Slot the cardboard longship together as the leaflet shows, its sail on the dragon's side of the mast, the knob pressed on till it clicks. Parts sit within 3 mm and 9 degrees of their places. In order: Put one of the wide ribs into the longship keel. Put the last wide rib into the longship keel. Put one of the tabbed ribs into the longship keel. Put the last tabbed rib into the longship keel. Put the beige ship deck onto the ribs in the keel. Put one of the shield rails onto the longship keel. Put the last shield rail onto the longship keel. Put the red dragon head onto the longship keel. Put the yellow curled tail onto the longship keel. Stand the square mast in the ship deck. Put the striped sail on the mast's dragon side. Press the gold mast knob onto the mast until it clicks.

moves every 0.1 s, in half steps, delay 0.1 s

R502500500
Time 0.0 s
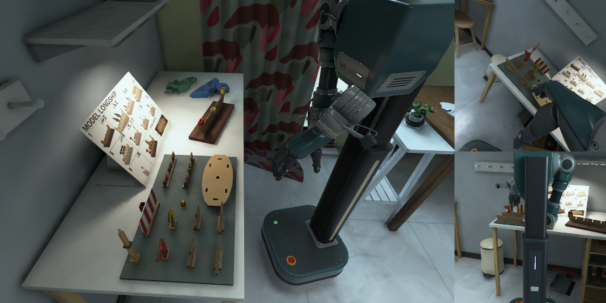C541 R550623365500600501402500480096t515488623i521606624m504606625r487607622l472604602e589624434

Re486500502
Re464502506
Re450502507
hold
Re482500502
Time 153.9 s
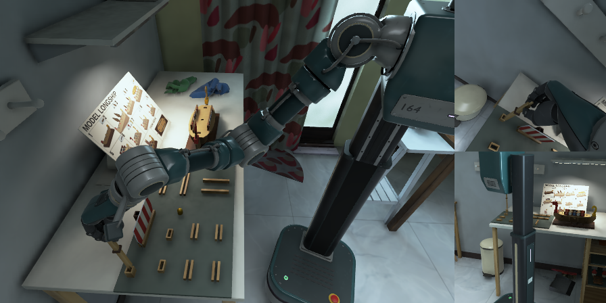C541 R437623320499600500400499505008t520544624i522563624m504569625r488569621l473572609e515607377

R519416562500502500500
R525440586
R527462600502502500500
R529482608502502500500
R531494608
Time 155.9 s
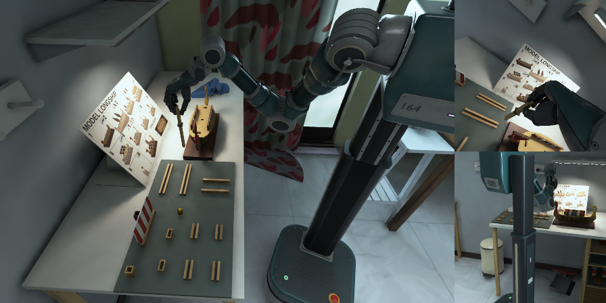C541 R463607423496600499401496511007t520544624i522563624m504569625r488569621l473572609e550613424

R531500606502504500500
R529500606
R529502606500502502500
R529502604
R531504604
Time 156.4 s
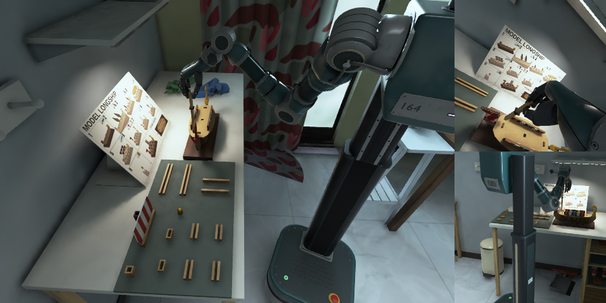C541 R470608451496600500401496514007t520544624i522563624m504569625r488569621l473572609e559610431

R529506600502502500500
R525510592
R519516570502502502500
R513518546
R508512520
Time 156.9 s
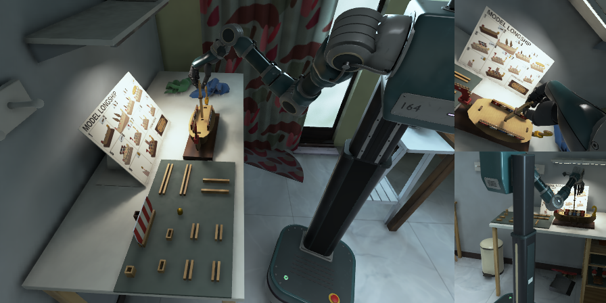C541 R476611475495600500401495515007t520544624i522563624m504569625r488569621l473572609e564605438

R504504504
hold
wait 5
R500498496
R498498494
hold
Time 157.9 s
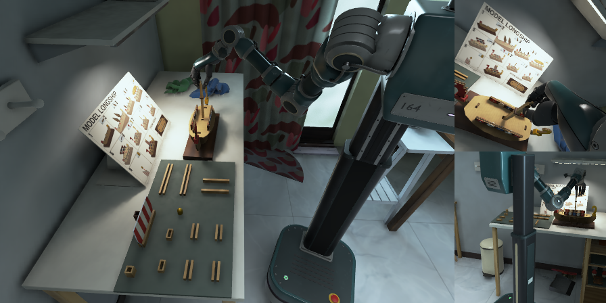C541 R477612476495600500401495515007t520544624i522563624m504569625r488569621l473572609e565605438

R500498494
hold
hold
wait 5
R500504500498502500500
R498508500496504500500
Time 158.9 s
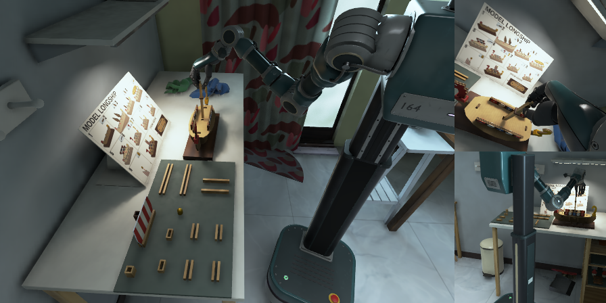C541 R477612476495600500401495515007t520544624i522563624m504569625r488569621l473572609e565605438

R498510500
R500508498498502502500
R500512498
R502518498
R502526498
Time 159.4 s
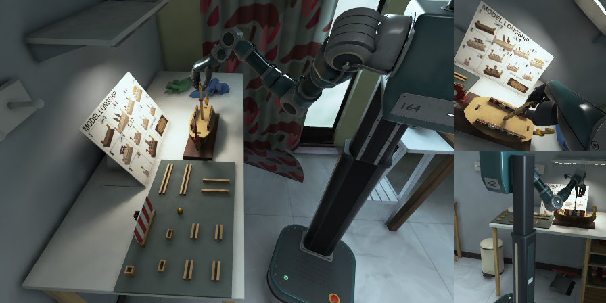C541 R476614476494600498402494517007t520544624i522563624m504569625r488569621l473572609e565606437

R502530496
R500528496
R500522496
R500512498
hold
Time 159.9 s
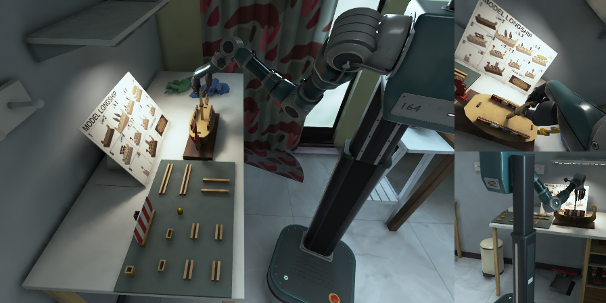C541 R476621476494600498402494517007t520544624i522563624m504569625r488569621l473572609e566608434

hold
R502500496
hold
hold
hold
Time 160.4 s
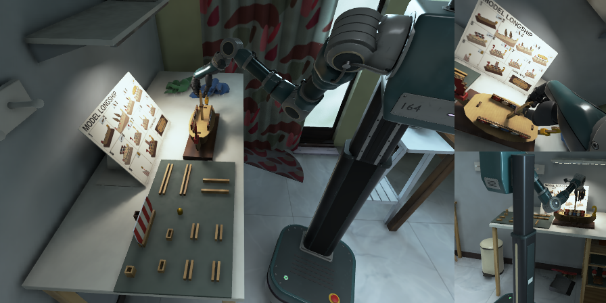C541 R476622476494600498402494517007t520544624i522563624m504569625r488569621l473572609e566608434

Rt502503498i499491497m500499500
Rt500491502i499503502m500491494r500495498l500499500
Rt498470504i499522504m501478477r501479485l503486495
Rt496459502i496537501m502478462r502473467l506470479
Rt496455497i496535497m502489462r502478454l506470462
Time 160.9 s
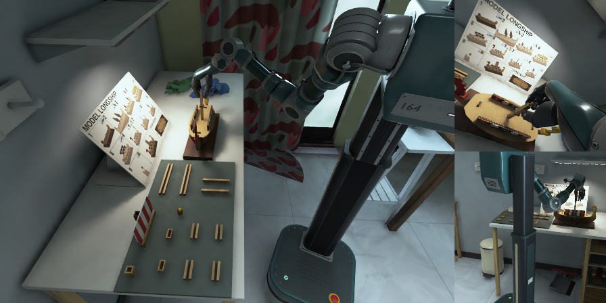C541 R476622476494600498402494517016t519533626i521570627m504556616r488560617l474567608e566609434

Rt497471495i495521495m501497474r501493462l502485460
Rr501499483l500498474
Ri498502499r500500496l500501489
Rr500500498l501500496
Rm500500499r500501497
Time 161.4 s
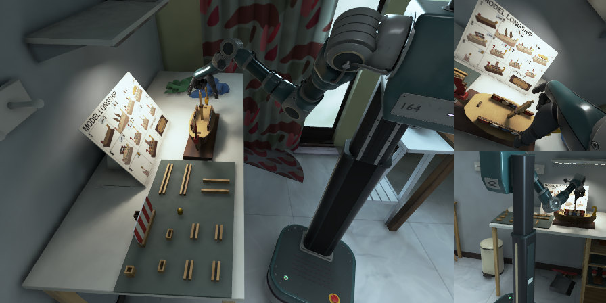C541 R476622476494600498402494517072t515488623i516606623m506544575r490539569l478539561e566609434

Rr500500498l500500499
Rr500501499
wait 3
R500494498t500502501i500498501
R500470498t500511502i500488502
R500444494t500517501i500483501
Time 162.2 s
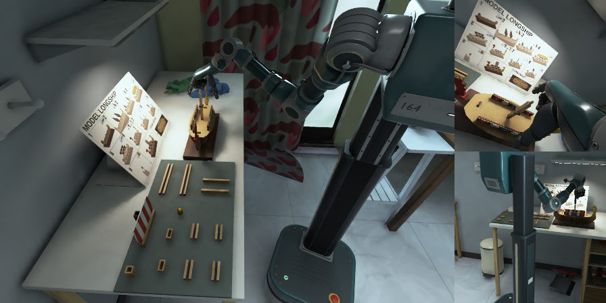C541 R476622476494600498402494517072t515488623i515605624m506544574r490541566l479539560e566608434

R492436470
R483446442500498498500t500509500i500490500e474496504
R473474416t500510500i500489500e472512486
R467502402500498498500t500508500i500494500e476520472
R467520396500498498500t500505500i500495500e482526464
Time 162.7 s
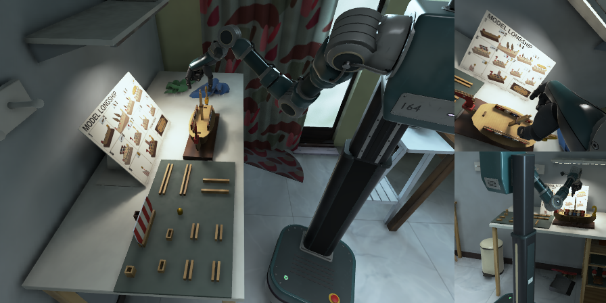C541 R473610466495600498401495516041t515508625i515583625m506544574r490541566l479539560e562607436

R469526396500496498500t500503500i500497500
R469528396t500503500
R467528396500496500500t500503500
R467526396500496500500t500503500i500496500
R467526396500496498500t500501500i499500500
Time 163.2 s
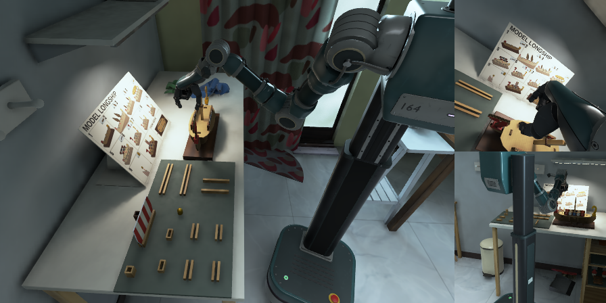C541 R464617440496600498401496514031t515515624i515578625m506544574r490541566l479539560e558614426

R467528398
R467528398502498498500i500502500
R467528396
R467528396500496500500
R469528398
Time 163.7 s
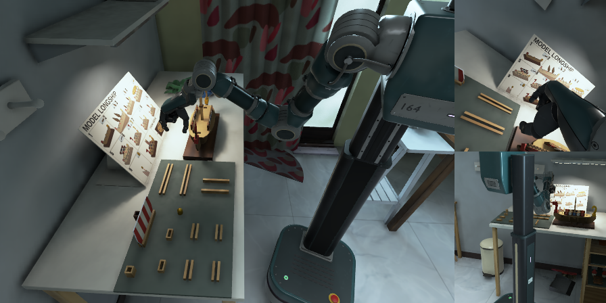C541 R455624414498600499401498512030t515516624i515578625m506544574r490541566l479539560e552618416

R469528398500496500500
R469528398500496498500
R467528398
R467526398500498500500
R469526398500496500500
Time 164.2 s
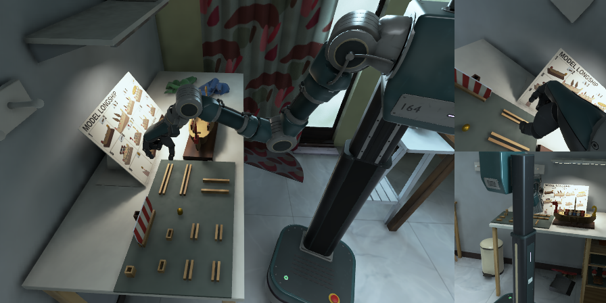C541 R447632388499600499400499509030t515516624i515578625m506544574r490541566l479539560e544620404

R471528400
R469530400500498498500
R471532404500498498500
R473532412500496500500
R481534432
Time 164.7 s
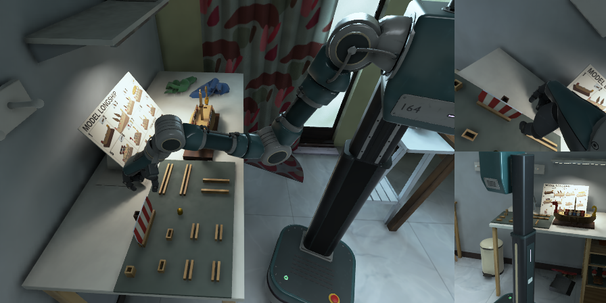C541 R438639362501600500400501507030t515516624i515578625m506544574r490541566l479539560e536620389

R489530454
R496518478
hold
hold
R504498500
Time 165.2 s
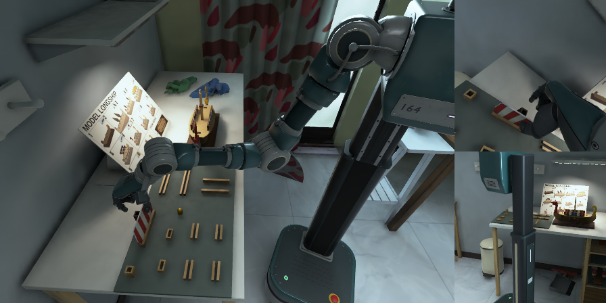C541 R435646351500600500400500505030t515516624i515578625m506544574r490541566l479539560e533619383

hold
hold
R502498502
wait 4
R504498504
hold
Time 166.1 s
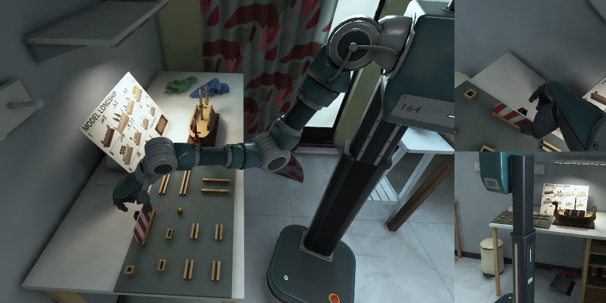C541 R435646351500600500400500505030t515516624i515578625m506544574r490541566l479539560e533619383

hold
hold
R504516502t500505500i500496500
R506534502i500495500
R506540502t500505500i500495500
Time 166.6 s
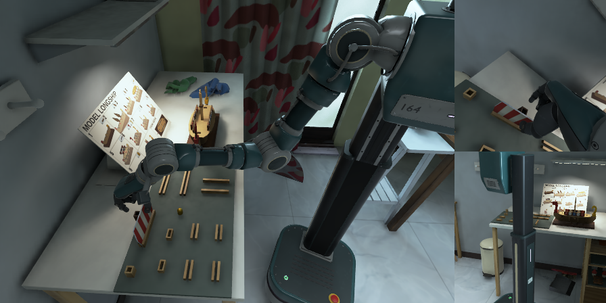C541 R435648352500600500400500505027t515518625i515576625m506544574r490541566l479539560e534619383

R504532500t500504500i500495500
R502520500t500504500i500495500
Rt500504500i500495500
Rt500505500i500495500
Rt500505500i500495500
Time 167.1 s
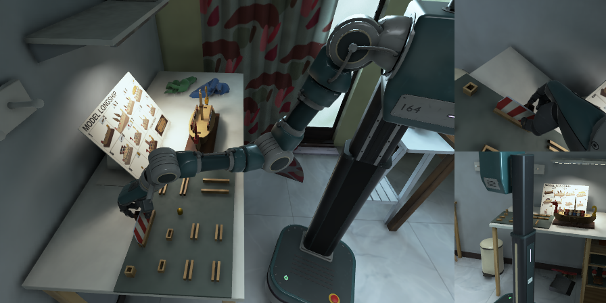C541 R435654352500600500400500505017t515525625i515568625m506544574r490541566l479539560e536620383

Rt500505500i500495500
Rt500505500i500495500
Rt500505500i500495500
Rt500502499i500497499
Rt501507497i501492497m500500498r500500498l500500499
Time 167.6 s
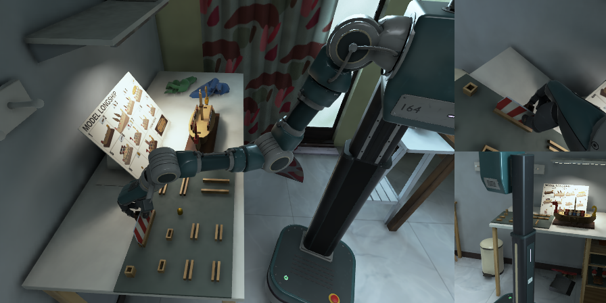C541 R435654352500600500400500505009t515530625i515563626m506544574r490541566l479539560e536620383

Rt501513496i502487496m500500497r500500497l501500497
Rt501515496i502487496m500500497r500500497
Rm500500497r500500497l501501497
Ri502487496m500500497r500500497
Rm500500497r500500497l500500498
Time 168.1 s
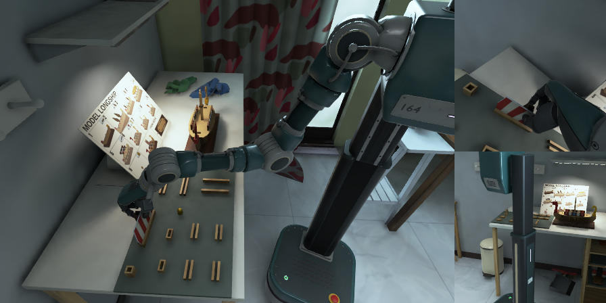C541 R435654352500600500400500505007t515531624i515562625m506544570r490540562l479539556e536620383

Rm500500497r500500497l500500498
hold
Rm500500497r500501497l500501498
hold
R504494502m500500497l500501498
R504472502r499501499
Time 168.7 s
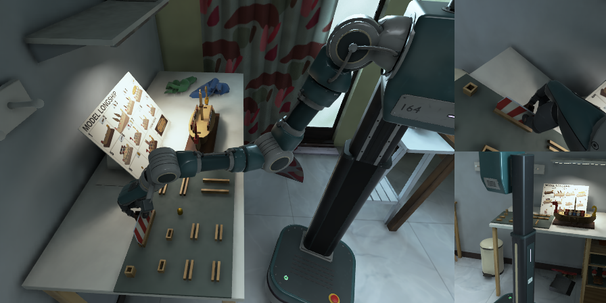C541 R435654352500600500400500505007t515531624i515562625m506544565r490541557l479540553e536620383

R502446504500502500500
R502420518500514500500
R506410538500528500500m500501499r500501499l500501499
R507414562500534500500
R507426582502536500500
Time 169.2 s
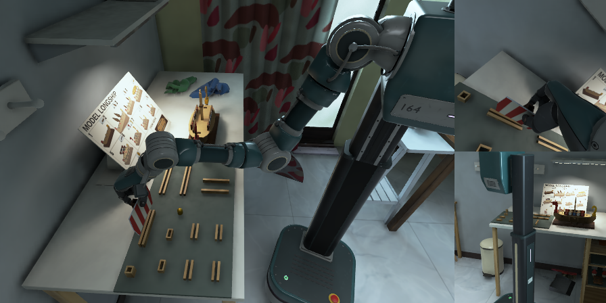C541 R436640355500600500401500515007t515531624i515562625m507545563r490542556l478541551e533619382

R509442598502538500500
R511454604502538500500
R511462608502538500500
R511466610502538500500
R511468610502536500500e488492532
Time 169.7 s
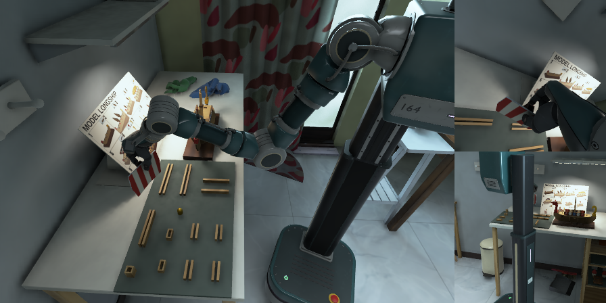C541 R437626379499600501411499546008t515531624i515562625m507545563r490543556l478542551e531618385

R513468608502536500500
R517468608502538500500
R523468606502538500500
R529466604502536502500
R533466602502536500500
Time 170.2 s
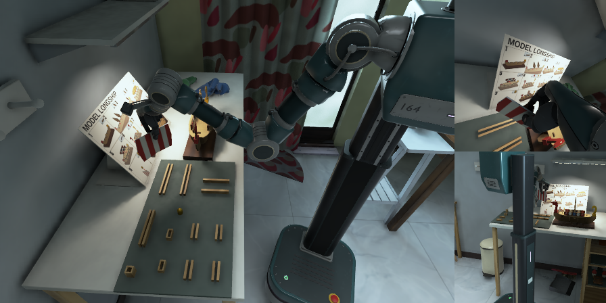C541 R441618407499600502431498572008t515531624i515562625m507545563r490543556l478542551e528616392

R539468600502536500500e492488534
R545468601504538500500e494488536
R551468597502538500500e496490534
R555466595502538500500e488492514
R555466593502536500500e476490486
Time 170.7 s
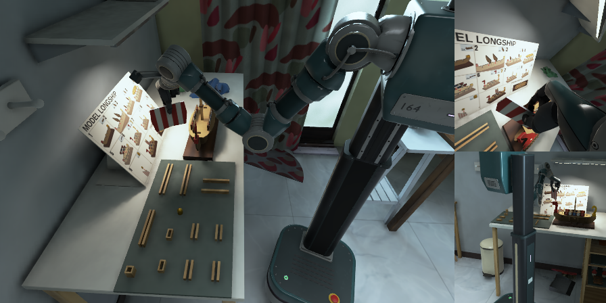C541 R451610433499600503458497591008t515531624i515562625m507545563r490543556l478542551e527613399

R557468591502536500500e464486464
R557470589502536500500e456478459
R557474589502536500500e448470461
R557484589504536500500e446466465
R553494583504534498500e456468481
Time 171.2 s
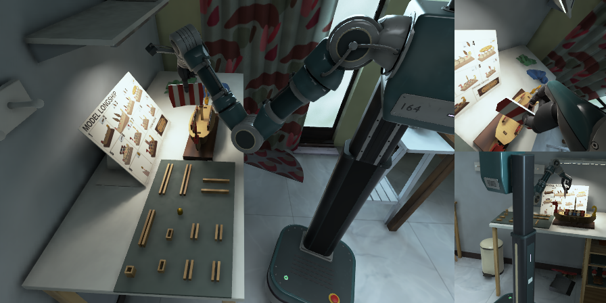C541 R465602456499600503489497599008t515531624i515562625m507545563r490543556l478542550e518609392

R541510560502524498500e480482496
R526522538502516500500e498498504
R512520516
R504508504
hold
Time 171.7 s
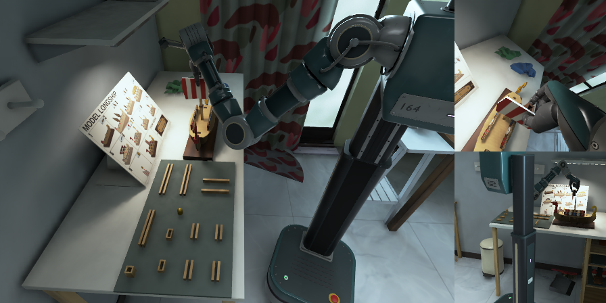C541 R473604470500600504508496600008t515531624i515562625m507545563r490543556l478542550e513606390

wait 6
R502498498
hold
hold
R502500498
hold
hold
hold
hold
R504498502
R504500506
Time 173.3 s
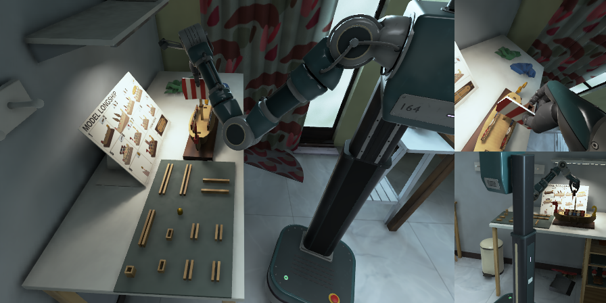C541 R473604470500600505508495600008t515531624i515562625m507545563r490543556l478542550e513606390

R504500510500502500500
R504502510
R504500510
R504502508
R504504506
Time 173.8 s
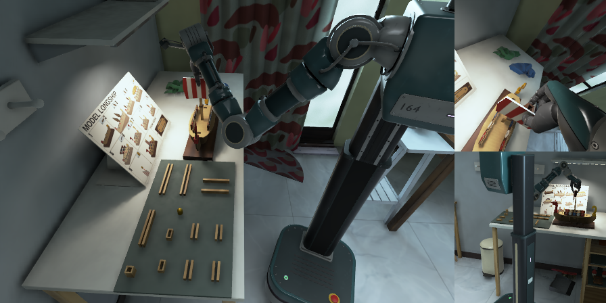C541 R474605473500600505509495599008t515531624i515562625m507545563r490543556l478542550e513606391

R502508504
R502510502
R502514500
R504522498
R504528498
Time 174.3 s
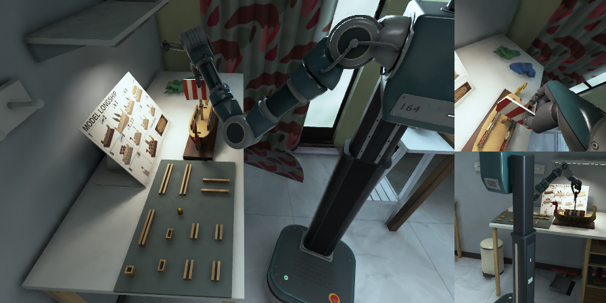C541 R474608474500600505509495599008t515531624i515562625m507545563r490543556l478542550e514606391

R504532498
R504532500
R506534500
R506532500500500502500
R504534498
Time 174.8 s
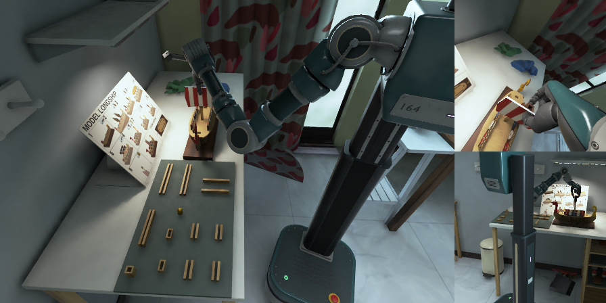C541 R474616474500600505509495599008t515531624i515562625m507545563r490543556l478542550e517609389

R504532500
R504528498500500502500
R504520500
R502510500
R502504500
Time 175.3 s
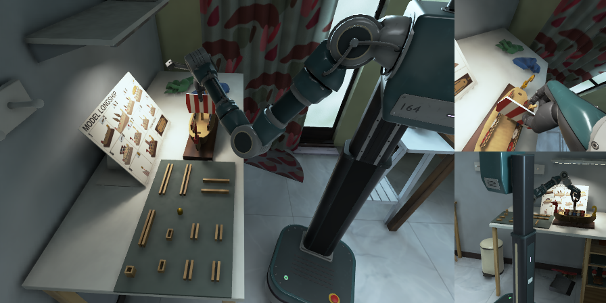C541 R475623474499600504509496600008t515531624i515562625m507545563r490543556l478542550e520611386

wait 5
R502500498t501507498i501493498
R502498498t501500500i500499500
Rt500499500i500501500
R502496500t500499500i500502500
R502494500t500498500i500502500
R502488500t500497500i500503500
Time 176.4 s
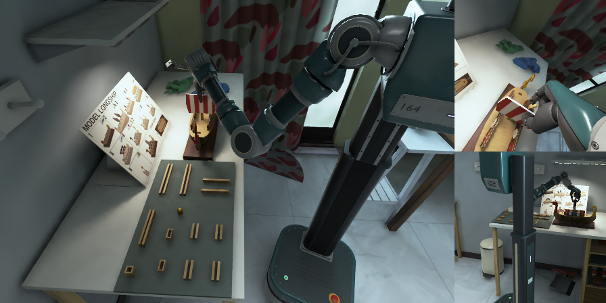C541 R475623474499600504509496600011t515529624i515564626m507545563r490543556l478542550e520611386

R502472500t500492500i500508500m500498503r500500503l500499503
R502454496t500490500i500510500m500499503r500499504e488488516
R496434484500496500500t500493500m500498508r500498507l501498506
R488426466500492500500m500499507l501499503
R475452438500488500500m500500506r500500504l501498503
